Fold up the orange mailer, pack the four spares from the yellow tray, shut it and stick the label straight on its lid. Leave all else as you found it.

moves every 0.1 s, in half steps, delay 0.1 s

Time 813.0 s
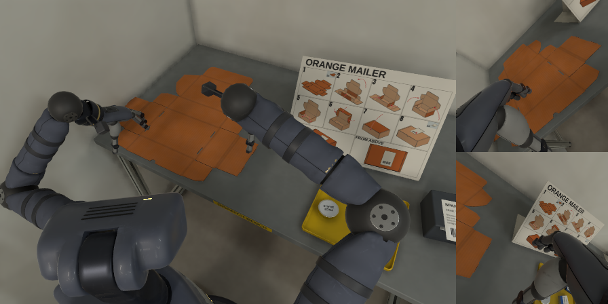C551 R513652386500600500563500578096t515488623i521606624m504606625r487607622l472604602e553621311 L416668403500600500438500422096t515512623i521394624m504394625r487393622l472396602e346672361

hold
R500496500 L500496500
R500488500e500488500 L500488500e500488500
R500476500e500476500 L500476500e500476500
R501466498e500466500 L501466498e499466497
R501456498e500460500 L501456498e501458503
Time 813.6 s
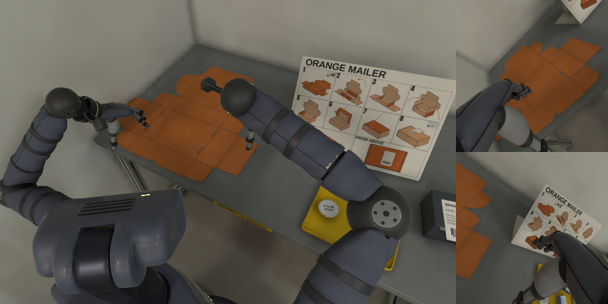C551 R513648386500600500563500578096t515488623i521606624m504606625r487607622l472604602e553618311 L416664403500600500438500422096t515512623i521394624m504394625r487393622l472396602e346670361

R501446498e498452499 L500446500e503452506
R500448500e498452499 L500448500e502452505
R500456500e498456499 L500456500e500456500
R500462500e500460500 L500462500e499462497
R500458500e500458500 L500458500e500458500
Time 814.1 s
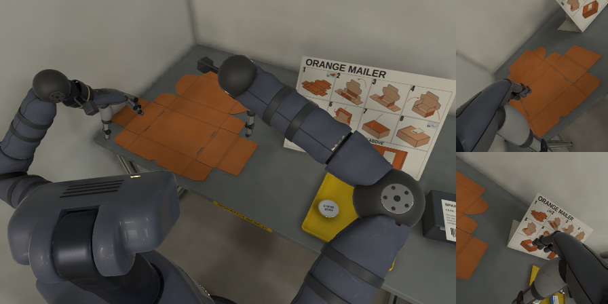C551 R513635386500600500563500578096t515488623i521606624m504606625r487607622l472604602e553607310 L416651403500600500438500422096t515512623i521394624m504394625r487393622l472396602e346658362

R500458500e500458500 L501458498e500458500
R501458498e500458500 L501458498e500458500
R501460498e502460501 L500460500e500460500
R500458500e500458500 L500458500e500458500
R500458500e500458500 L500458500e500458500
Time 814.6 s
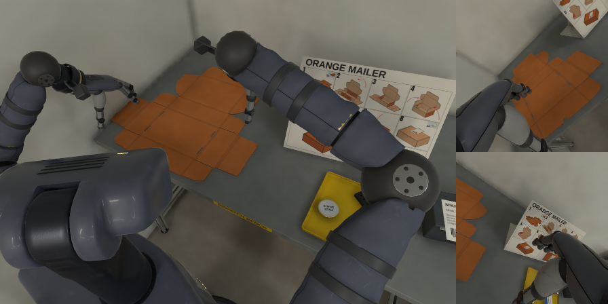C551 R513624386500600500563500578096t515488623i521606624m504606625r487607622l472604602e553596310 L416640403500600500438500422096t515512623i521394624m504394625r487393622l472396602e346647362

R500458500e500458500 L500458500e500458500
R500460500e500458500 L500460500e498458499
R500460500e500460500 L501458498e500460500
R501458498e500460500 L501458498e500460500
R501458498e500460500 L500458500e500460500
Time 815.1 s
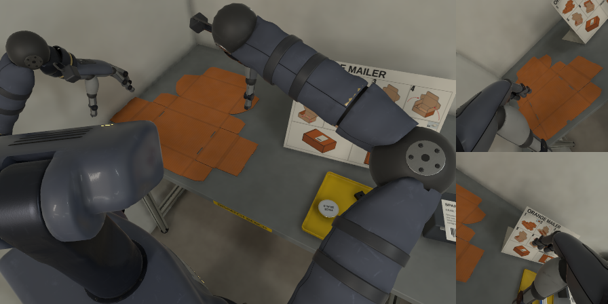C551 R513613386500600500563500578096t515488623i521606624m504606625r487607622l472604602e553584310 L416629403500600500438500422096t515512623i521394624m504394625r487393622l472396602e346636362

R500460500e500460500 L500462500e500460500
R500464500e502462501 L500464500e499462497
R500472500e504464502 L501472498e496466491
R500484500e504478500 L501482498e498478492
L500494500
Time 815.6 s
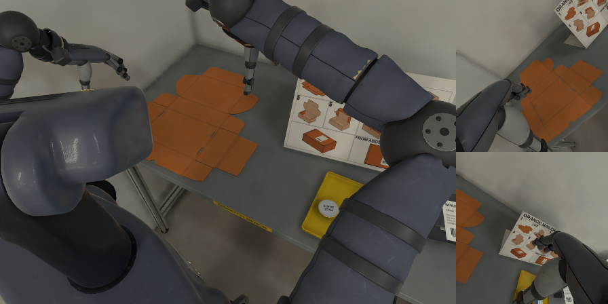C551 R513604386500600500563500578096t515488623i521606624m504606625r487607622l472604602e553574311 L416620403500600500438500422096t515512623i521394624m504394625r487393622l472396602e346625361

hold
hold
hold
hold
hold
L500500504500498500500
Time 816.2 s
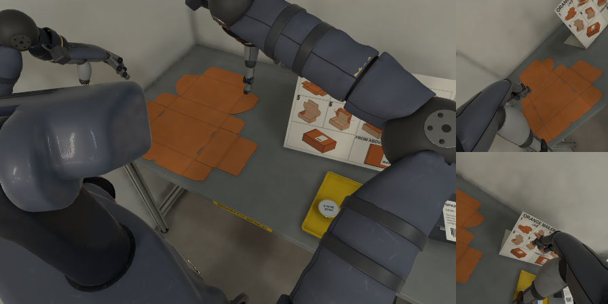C551 R513604386500600500563500578096t515488623i521606624m504606625r487607622l472604602e553573311 L416620403500600500438500422096t515512623i521394624m504394625r487393622l472396602e346624361

L499504513501494498500
L500510525503490495500e503510499
L500516537504484493500e503516499
L499522547507480492500e506520501
L498528558508476493500e506522501
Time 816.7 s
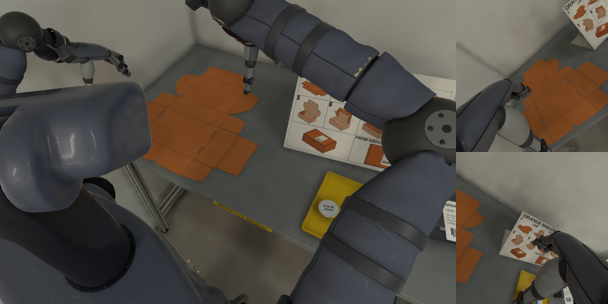C551 R513604386500600500563500578096t515488623i521606624m504606625r487607622l472604602e553573311 L416622409503600502444503418096t515512623i521394624m504394625r487393622l472396602e346626361

L497534564509474491500e505524498
L496540569511474492500e505526496
L496546573514472492500e510532499
L498550574516474493500e513536501
R501500498 L501556573517476494500e515538502
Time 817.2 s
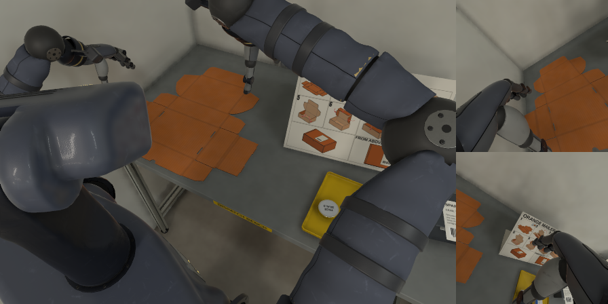C551 R513604386500600500563500578096t515488623i521606624m504606625r487607622l472604602e553573311 L416633428509599513467515407096t515512623i521394624m504394625r487393622l472396602e349634361

L505558569518478496500e517538502
L513558564520480497500e519538503
L518558558522486498500e520538504
L526558548522490501500e520538504
L532554541522494501500e522536505
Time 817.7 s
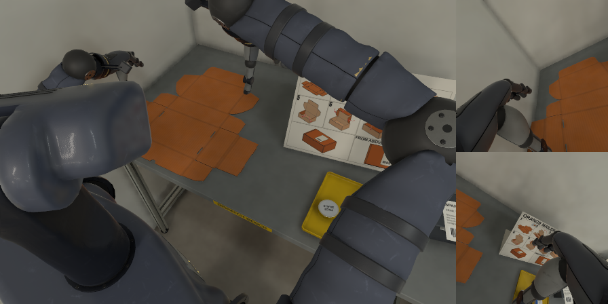C551 R513604386500600500563500578096t515488623i521606624m504606625r487607622l472604602e553573311 L418647445509595529483530406096t515512623i521394624m504394625r487393622l472396602e352642362

L541548534522498501500e524534506
L545544527521502503500e524532506
L547538519519506503500
L546532512517508502500
L543526505515508502500e517520502
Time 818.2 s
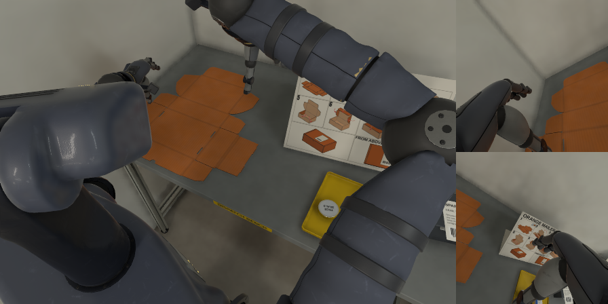C551 R513604386500600500563500578096t515488623i521606624m504606625r487607622l472604602e553573311 L428659454507589546482546413096t515512623i521394624m504394625r487393622l472396602e358650364

L536522501512506502500e512514502
L530516500509506500500e510510503
L521510500506506501500
L509504500
hold
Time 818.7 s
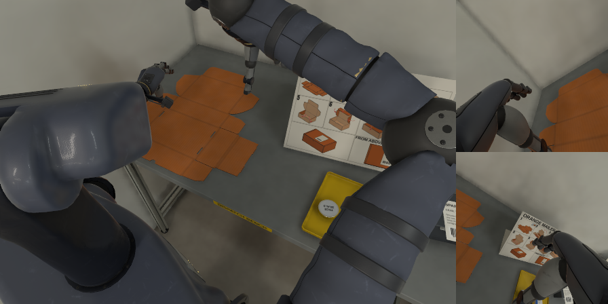C551 R513604386500600500563500578096t515488623i521606624m504606625r487607622l472604602e553573311 L437664455508584554477554419096t515512623i521394624m504394625r487393622l472396602e362654365

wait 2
Lt500503499i500496498m500499499
Lt499510495i500489494m500492496r500496498l500498499
Lt499517490i500483489m500488492r500489494l499493495
Lt501519487i500478485m500481487r500481487l499487490
Lt502515488i500485487m500487489r500481486l499485487
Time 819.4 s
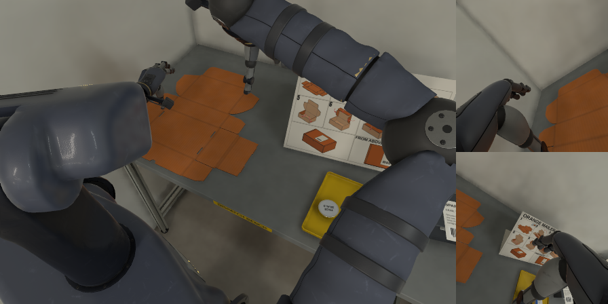C551 R513604386500600500563500578096t515488623i521606624m504606625r487607622l472604602e553573311 L437664455508584554476554419096t514522618i521386621m504387621r487389619l472394601e362654365

Lt500508492m500490492l498486486
Lt500504496i500497496m500494495r500494494
Lt497501498
R500500500 Lt500500499r500499499l499497496
R497502501501500503500
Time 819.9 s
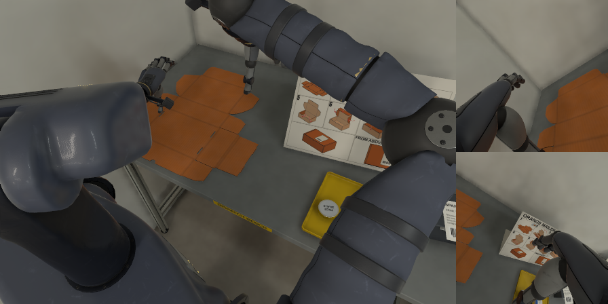C551 R513604386500600500563500578096t515488623i521606624m504606625r487607622l472604602e553573311 L437664455508584554476554419096t515536606i521371607m504371609r487370605l470378587e362654365

R491506504501500507500 Lt501500500
R481514506501500514500
R469522510503500524500e504514505
R458528514501500535500e509520505
R447530514501502544500e510530508
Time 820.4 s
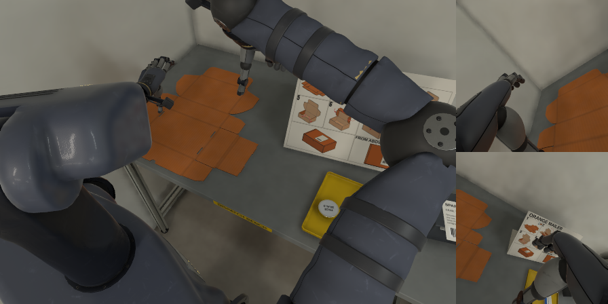C551 R508607388490599501562506578096t515488623i521606624m504606625r487607622l472604602e554576312 L437664455508584554476554419096t515536606i521370607m504370608r487369604l470377586e362654365

R435530514500504555500e510538510
R424526513499508564500e512548511
R417518514496512573500e514554512
R413510514491516582500e515562510
R414498514487520591500e513564509 L501500498
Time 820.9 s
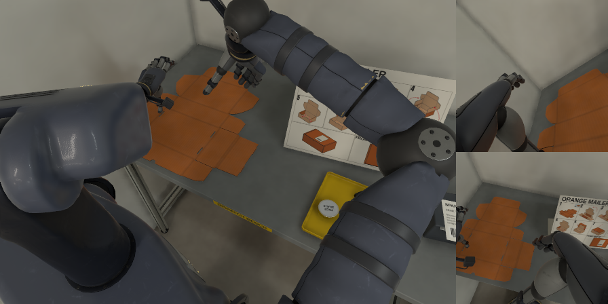C551 R488613392442581503555537574096t515488623i521606624m504606625r487607622l472604602e556586314 L437664455508584554476554419096t515536606i521370607m504370608r487369604l470377586e362654365

R419482515480524599500e512572507
R430466519474528605500e511578506
R448454524464532610500e507584504
R471446532457534616500e504588500
R500444541450536621500e502592496
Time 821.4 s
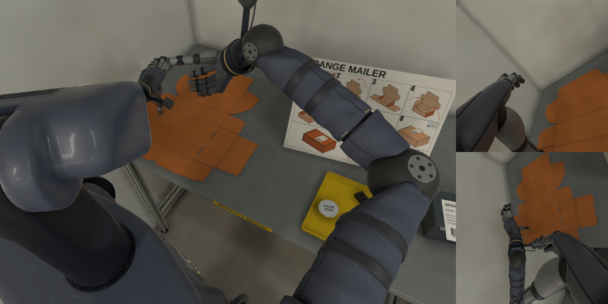C551 R467605397401506514513584552096t515488623i521606624m504606625r487607622l472604602e559605317 L437664455508584554476554419096t515536606i521370607m504370608r487369604l470377586e362654365

R521448548443536619500e499584493
R530462549439532615500e493570496
R535472549438526612500e488560498
R542488548438524612500
R553508550436522613500 L500500500
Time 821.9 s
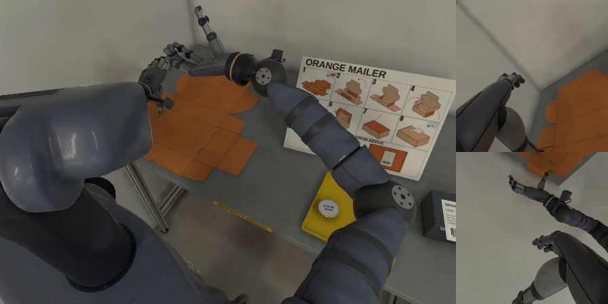C551 R474590413456436563425565514096t515488623i521606624m504606625r487607622l472604602e557627316 L437664455508584554476554419096t515536606i521370607m504370608r487369604l470377586e362654365

R561528547436520613500
R567548544438520612500e480554496
R567566537442520610500e479554493
R561582529446520607500e476552494
R555594521448520604500e477548492
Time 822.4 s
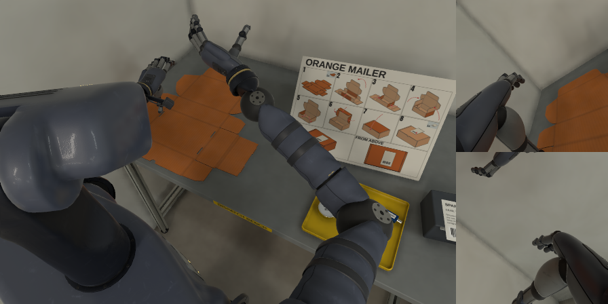C551 R492600425520468592402485516096t515488623i521606624m504606625r487607622l472604602e553638315 L437664455508584554476554419096t515536606i521370607m504370608r487369604l470377586e362654365

R547604510450522598500e478546490
R541608500456524592500e480540491
R532608492460526585500e480536491
R524604486462528577500e480532491
R516598479465528568500e480530491
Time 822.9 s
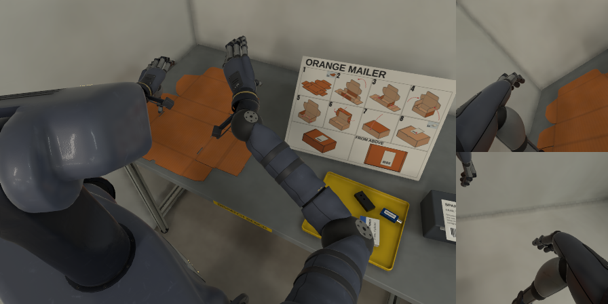C551 R505630427538537585452429552096t515488623i521606624m504606625r487607622l472604602e547650312 L437664455508584554476554419096t515536606i521370607m504370608r487369604l470377586e362654365

R512590475469528561500e482528492
R507582472473526554500e483524493
R504572472478524545500e488520493
R500560475481522535500e489514496
R501548478483518527500e489512496
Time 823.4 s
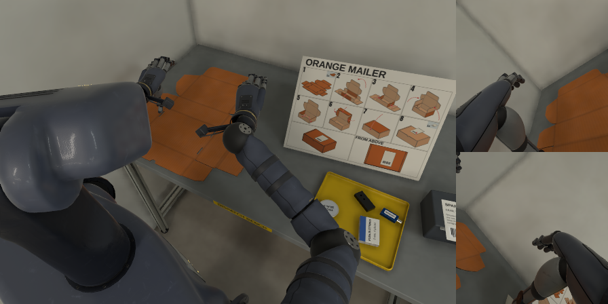C551 R507655419525574562507435575096t515488623i521606624m504606625r487607622l472604602e543657310 L437664455508584554476554419096t515536606i521370607m504370608r487369604l470377586e362654365

R499534481487514520500e493508496
R498524487492508514500e495506497
R498512495496504507500
R501504498
hold
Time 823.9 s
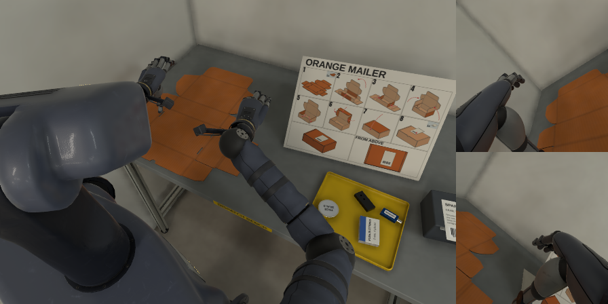C551 R506664415517584552526445580096t515488623i521606624m504606625r487607622l472604602e541659309 L437664455508584554476554419096t515536606i521370607m504370608r487369604l470377586e362654365

R500498500500500500500
hold
Ri500501500
R501500498t500496499i500506498m500503499r500501500
Rt497487494i500514492m500510494r500506497l500503498
Rt500481488i500520487m500516490r500511494l500507495
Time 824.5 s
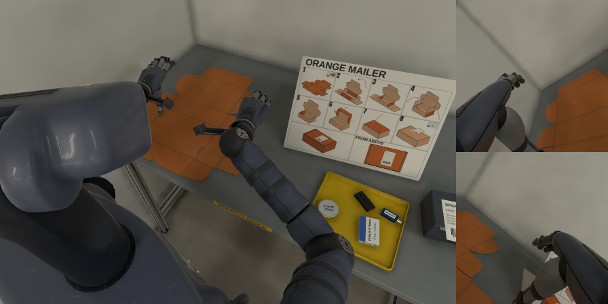C551 R506664415517584552526445580096t515487623i521607624m504607625r487607622l472604602e541659309 L437664455508584554476554419096t515536606i521370607m504370608r487369604l470377586e362654365

Rt501481486i500518487m500517488r500519487l498515488
Rt501487489i500511490m500511491r500514489l498516486
Rt502494494i500505494m500509492
Rt498498497r500507494
Rr500505496l499504495
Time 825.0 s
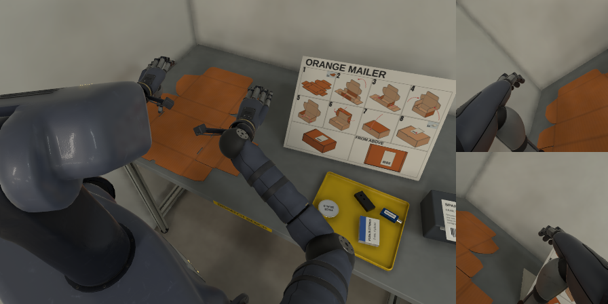C551 R506664415517584552526445580096t515464608i521628608m504627611r487626609l470621588e541659309 L437664455508584554476554419096t515536606i521370607m504370608r487369604l470377586e362654365

R499502502t500504504i500496504m500495504r500498502l501499501 L496502503t500496505i500505505m500505505r500505504l501502502
R497512510m500495504l501498502e507486508 L488512514500498500500
R493520517500498500500t501509507i500490508m500490508r500493506l502495505e513476514 L480520523500496500500t500491507i500510508m500510508r500510508l502506506
R494522519500496500500t500507505i500498501m500499500r500495504e513474514 L477524529t500493505i500502501m500501500r500506505l501502502
R494524519t500498498i500500501m500500501r500498501l500498502e510474515 L475524529501496498500t500502498i500501500m500501500r500502502l500502502
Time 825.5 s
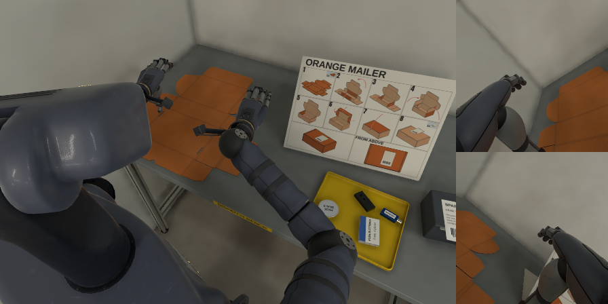C551 R506666416517584552526445580096t515469611i521624612m504624613r487625610l471619591e542657310 L435667458507584554477554419096t515531611i521376612m504376614r487375609l472382592e362654364

R495524518500496500500t500503502i500494505m500496504r500495504l500495505e507472516 L475524529t500497502i500507506m500504504r500505503l500505504
R493522517t500507504i500489508m500489508r500489507l500490508e505472516 L476524528500496500500t500493505i500510508m500511509r500510507l500510508
R492522518499496502500t500509506i500486509m500487508r500488508l500492506e502474517 L476522528t500490506i500512508m500512508r500512508l500506504
R494524519t500507504i500487507m500487507r500488507l500493505e500474516 L476524528500496500500t500492504i500515507m500513507r500511507l500507504
R494524519500496500500t500505504i500488506m500488505r500489504l500494504e498474517 L476524528t500494503i500512505m500513504r500511504l500506503
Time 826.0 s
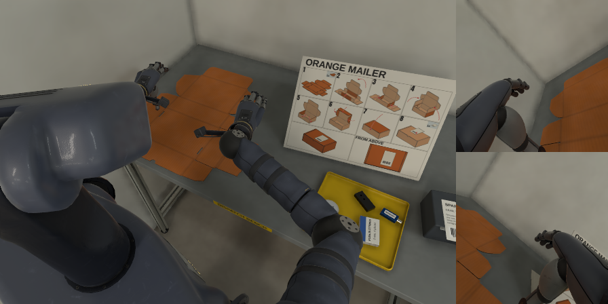C551 R504673422515584552523446581096t515477617i521614620m504614621r487613618l472608600e544650314 L429673466506584554480554418096t515523618i521386620m504386621r487387618l472393601e362655364

R495522518t500506504i500487504m500489503r500488502l500492505e496478516 L476524528500498500500t500494504i500511504m500512503r500512502l499505503
R493524517500496500500t500507504i500490502m500489501r500494500l500497502e491490511 L476522528500496500500t500493504i500507502m500511501r500511500l499504502
R493522517t500510504i500489500m500491500r500492500l500494503 L477520529t500492503i500512500m500509500r500508500l499505502
R495522518500498500500t500514503i500492500m500490500r500495500l500495502 L477522529500496500500t500487503i500510500m500510500
R495524518500498500500t500512502i500494500m500492500r500490500l500490504 L476524528t500489502i500510500m500508500r500509500l500506502
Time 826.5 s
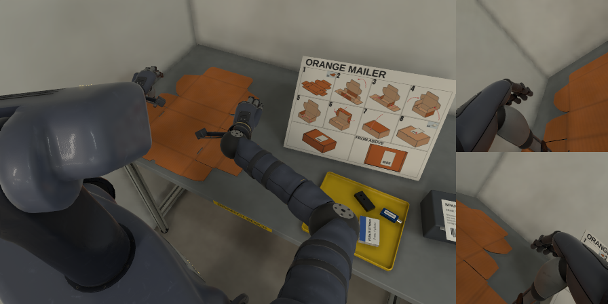C551 R502679427513584553521446581093t515487623i521595626m504597625r488599621l472598606e542646318 L422679474505584554482554418093t515512623i521404626m504404625r488404622l472405607e364656365

R492524518500496500500t500511500i500497500m500490500r500488500l500491502 L476524528500496500500t500486500r500511500l500505501
R495524518500496500500t500510500i500492500m500491500r500488500l500491501 L476522528t500489500i500509500m500509500r500511500l500509500
R494522519t500510500i500491500m500490500r500489500 L476522528501496498500t500491500i500509500m500511500r500506500
R495524518500498500500t500511500i500490500m500491500r500492500l500491500 L476524528t500489500i500510500m500512500r500508500l499505498
R492524518500496500500t500510500i500490500m500495500l500494500 L476524528502498501500t500490500i500505500m500510500r500510500l499501499
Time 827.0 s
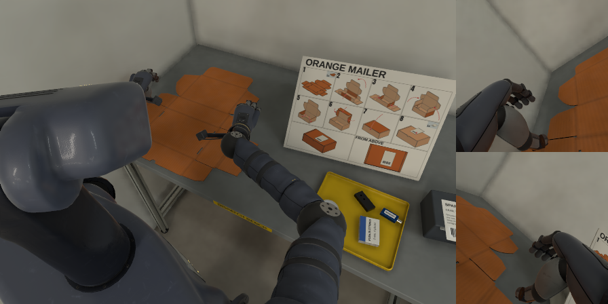C551 R501686432512584553519446582062t515506625i521583626m504582626r488582622l472584609e536647320 L416686481503584554485554417061t515494625i521419626m504417625r488417622l473420610e367657367

R495524518t500510500i500488500m500491500r500491500l500490500 L476522528502496501500t500490500i500509500m500509500r500512500l500508500
R495522518502496501500t500510500i500492500m500489500r500489500l500495500 L477522529500496500500t500490500m500505500r500511500l500506500
R495522518t500511500i500490500m500487500r500488500l500490500 L477524529500496500500t500489500i500511500m500509500r500509500l500510500
R494522519500498500500t500511500i500493500m500492500r500490500l500489500 L476522528t500488500m500505500l500510500
R493520517500498500500t500512500i500492500m500494500r500495500l500495500 L479520522500498500500t500489500i500507500m500506500r500506500l500505500
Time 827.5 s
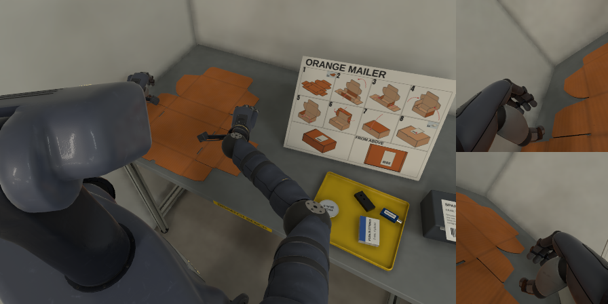C551 R499692437510584553516446582032t515521625i521569626m504567626r488568622l472572609e530649322 L409692489502584555488554417033t515478625i521431626m504430626r488432622l472428609e371659370

R496512507500498500500t500507498i500494498m500497499r500496500l501495500 L486510513t500495500i500505500m500506500l500505500
Rt500501499i500497499r500499500l501499500 L495504504t500499499i500503499m500501499
Rt500504499i500497499m500498499r500499500l500498500 Lt501492498i500506498m500503499
Rt501512497i500494499m500497499l500499500 Lt500498500i500501500
Rt502521493i499490496m500495498
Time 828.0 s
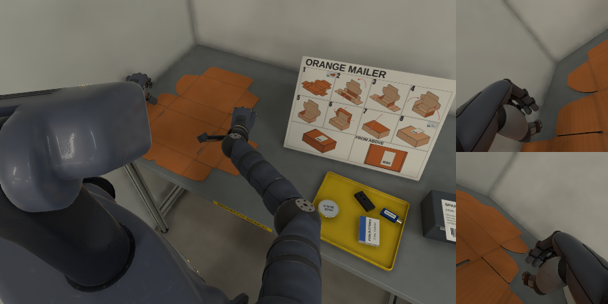C551 R498695439510584553515446583014t515531624i521560625m504561625r488562622l473564609e526649323 L406695493501584555488554417015t515468624i521440625m504437625r488438622l472436609e373658372

Rt500497501i500502501m500501501 Lm500501501
R500506500502490501500t499491503i500506502 L502516501i500499500
R503514499504476500500 L502538501
R505526498504468500500 L504546500
R505532498504468500500 L503538499
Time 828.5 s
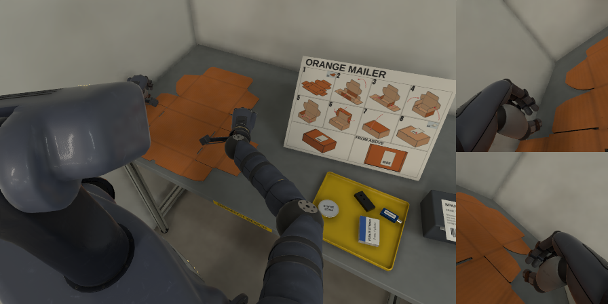C551 R498696439505583555509445583011t515534624i521560625m504561625r488562622l473563609e528650322 L406699493501584554488554417013t515467625i521439626m504439626r488438622l472437609e375661372

R503534499503478499500 L500522500
R501532498e486514497
R497522501e487510499 Lt500505501
R499510502500500500500e494504499 L499510502t500507502
Rt500497501e498502499 Lt499508502
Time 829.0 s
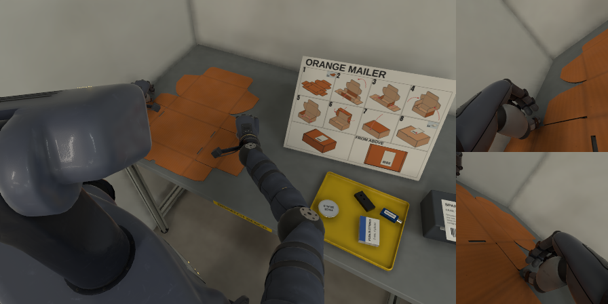C551 R498703439497582557495443582010t515536623i521560625m504561625r488561622l473563609e527653320 L407703493502583555488555417008t516462623i521439625m504439626r488438622l472437609e378663372

R501506503t500496502 Lt499509502
Rt500495502 Lt499509502
Rt500493502 Lt500510502
R500502496500500500500 L502508492t500511502
R500500484t500492502 L509506480t499512502
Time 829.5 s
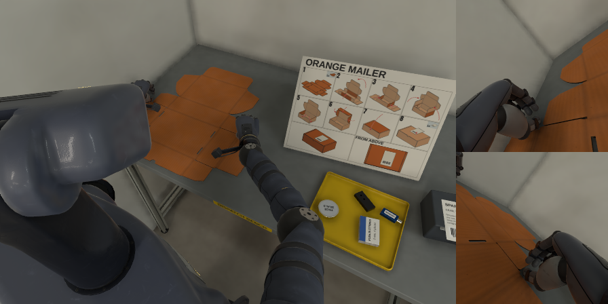C551 R498703438496582557495443582008t515537624i521560625m504561625r488561622l473563609e527653320 L407703493502583555488555417009t515463623i521439626m504439626r488438622l472437609e378663372

R506500464t500491502 L517506461e486516467
R516500447t500491502 L522506444t500513503e483520456
R526502437t499491502 L525506434e483524447
R528504433t499492501 L527508430t501512503e487526445
R527506435 L526510432t502511502
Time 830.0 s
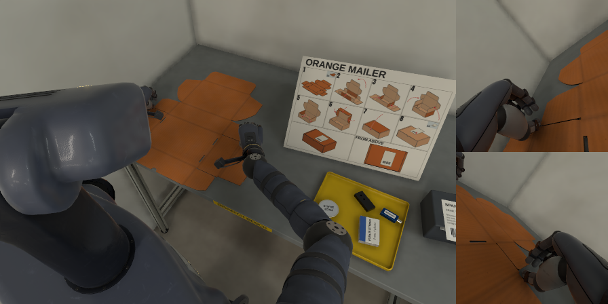C551 R501702427496582558495442581012t516533625i521560625m504561625r488561622l473563609e540655313 L412702480501583555488555417013t514467624i521439626m504439626r488438622l472437609e374667363

R525506434 L526510432t502511502
R525506434e555504450 L526510432
R528506433e550502450 L526510432t502512502
R528506433e547504448 L526510432
R527506435e543504446 L526510432t503511502
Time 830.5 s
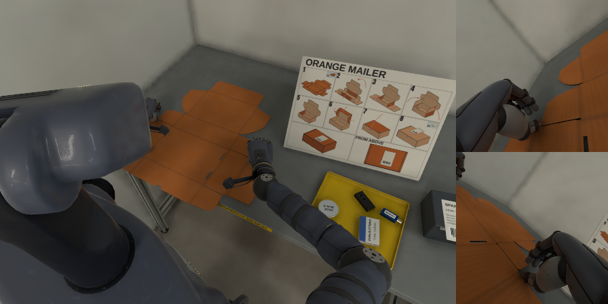C551 R508702409496582558495442581013t516533624i521560625m504561625r488561622l473563609e555657300 L418702463501583555488555417013t514467624i521439626m504439626r488438622l472437609e372673349

R524506436e539504446 L526510432
R525504438t498493502e534502446 L525510434
R521504445e529502452 L522512444t502511502
R518506455e521500461 L518512455
R511506472t499494501 L511510472
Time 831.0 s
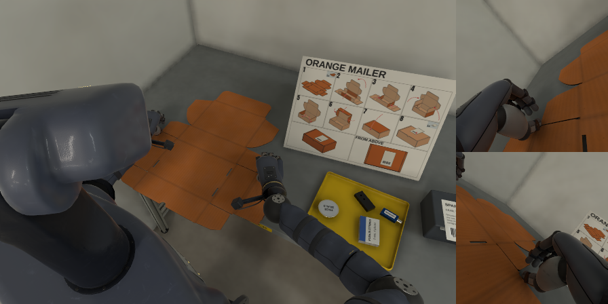C551 R513702394496582558495442581013t515533625i521560625m504561625r488561622l473563609e564657286 L424702447501583555488555417012t515467624i521439626m504439626r488438622l472437609e373677336

R506506489 L505510487
hold
hold
R504484500497502501500 L506488494497504501500t502512502
R509460500495504504500t500494501m500499500r500499500l500499500 L509464487497508501500t501505501i500501500m500501500r500501500l500501500
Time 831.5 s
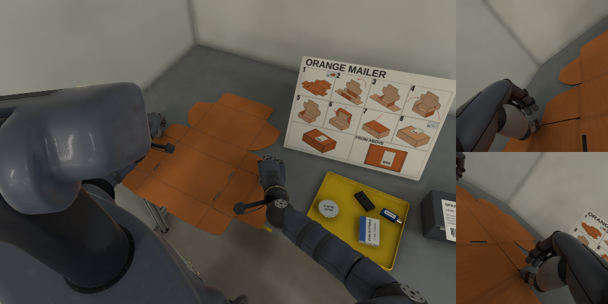C551 R514702391496582557495443582013t514532625i521560625m504561625r488561622l473563609e566657283 L425702445501583555488555417013t515467625i521439625m504439626r488438622l472437609e373678333

R519444503490508510500t501500500 L519452469496516498500
R530442503484512516500t501506499i500499500r500499500l500499500e532438516 L530456450495526497500t499493499r500502500l500501500
R537448504482512520500m500499500r500499500 L538466439494532499500t499489497i500503499m500502499
R538456505479514521500r500499500l500499500 L541474438494534499500t499493499i500502500m500501500l500501500e440440510
R538460505479514521500t500507498i500497499m500498499r500499500 L540478440492534498500t500494498i500502499m500502499r500501500e444438515
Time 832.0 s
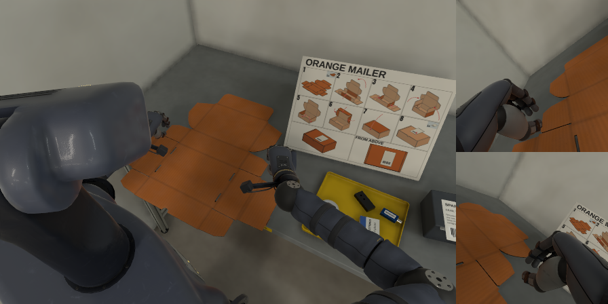C551 R521689392490587548509453588012t515532625i521559625m504560625r488560622l472562609e573645285 L433692433513586550472551419010t515466624i521441625m504441625r488440622l472438609e362669335

R538460505479514521500t500501500i500499500m500499500r500498500l500498500 L539478442492534498500t500499500i500501500m500501500r500501500l500502500e452438517
R538462505479514521500t500505499i500498500m500499500r500499500l500499500 L539478442492534498500t500498499i500502499
R537464504482512520500t501507498i500497499m500498499 L536478447492530498500t500494498i500504499m500502499
R524478502489506512500t500499500i501500500m499500500 L523488467496518498500t500501500i500499500m500501500
Rt500497501i500501500m500500501 L509496487498508499500t500497499i500501500
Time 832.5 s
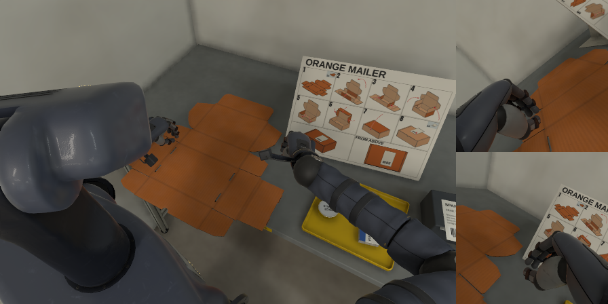C551 R530679393478591535527472592002t516540623i521556625m504557625r488559622l472561609e578630287 L443686418527588539450547427002t515461623i521445624m504443625r488441622l472440609e350653339

R500500500i500502501m500501501 L501500498t501494498i500502499m500502499
Lt501491498i500504499
Lm500502499
Lt499507503i500497502m500498502
Li500497501 B496500504
